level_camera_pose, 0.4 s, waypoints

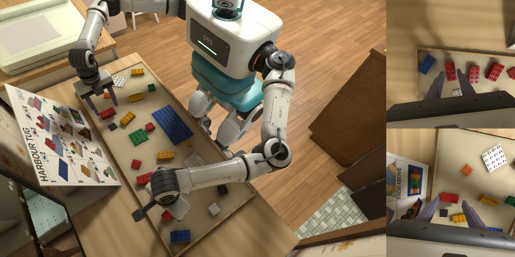R -349 750 579, 0 100 1, 80 -1 60, 73. L -55 763 168, 0 100 0, -76 0 65, 41. Base. Camera 816, 2 84 54, 100 -2 0
R413688395500600501580499560073 L486691292500600500424500565041 B500500500

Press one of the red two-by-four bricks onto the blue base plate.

R411691395499600500582501557073
